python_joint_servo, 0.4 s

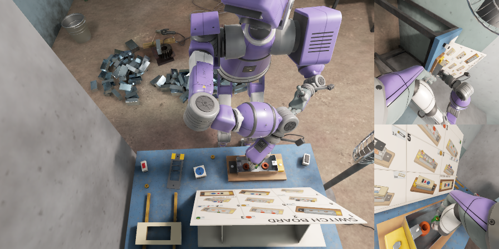R joints 122 8 -110 108 68 -105 158, 455 -15 882, 9 1 -100, 56 -83 4, 1, tips 15 37 123, 16 60 124, 7 45 63, -10 43 56. L joints -37 15 17 131 -38 57 -143, 212 158 952, 34 -63 70, -69 34 64, 96, tips 15 12 123, 21 -106 124, 4 -106 125, -13 -107 122. Torso joints 398. Base. Camera 758 -184 1732, -51 -10 -86, -1 99 -12
right.servo_j([2.135, 0.148, -1.923, 1.888, 1.182, -1.829, 2.750])
right.gripper.move(0.001)
right.move_thumb(0.015, 0.037, 0.123)
right.move_index(0.016, 0.060, 0.124)
right.move_middle(0.007, 0.045, 0.063)
right.move_ring(-0.010, 0.043, 0.056)
left.servo_j([-0.646, 0.257, 0.294, 2.284, -0.659, 1.000, -2.504])
left.gripper.move(0.096)
left.move_thumb(0.015, 0.012, 0.123)
left.move_index(0.021, -0.106, 0.124)
left.move_middle(0.004, -0.106, 0.125)
left.move_ring(-0.013, -0.107, 0.122)
torso.move(0.398)
base.move(0.000, 0.000, 0.000)

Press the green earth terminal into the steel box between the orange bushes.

right.servo_j([2.138, 0.148, -1.912, 1.887, 1.195, -1.835, 2.742])
right.move_thumb(0.015, 0.036, 0.123)
right.move_index(0.016, 0.059, 0.124)
right.move_middle(0.007, 0.045, 0.062)
left.servo_j([-0.648, 0.258, 0.296, 2.286, -0.658, 1.000, -2.503])
